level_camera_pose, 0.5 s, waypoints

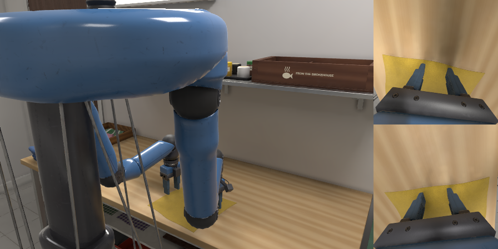R 94 693 1062, 0 100 0, -68 0 -73, 55. L -80 694 1228, 0 100 0, 69 0 72, 52. Base. Camera 724, -1 30 95, 100 2 0
R523673516500600500432500427055 L480674557500600500569500572052 B500500500

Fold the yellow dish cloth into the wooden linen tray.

R523677516 L480677557499600500569500572052
